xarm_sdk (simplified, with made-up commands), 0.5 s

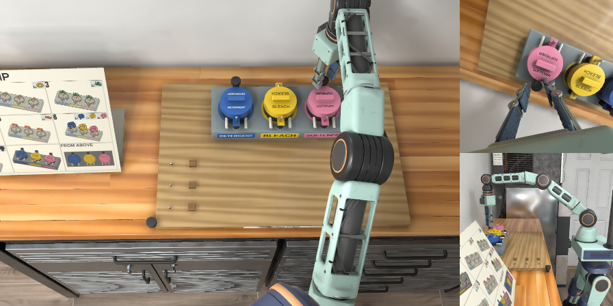R 664 -78 132, 0 0 -100, -59 81 0, 35. Base. Camera -56 188 1239, 42 -1 -91, -1 -100 1
arm.set_servo_cartesian([664.3, -78.3, 132.2, -179.9, 0.0, -144.0])
arm.set_gripper_position(218)
base.move(0.0, 0.0, 0.0)

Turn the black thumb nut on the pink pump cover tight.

arm.set_servo_cartesian([664.7, -76.9, 131.4, -179.8, 0.0, -82.4])
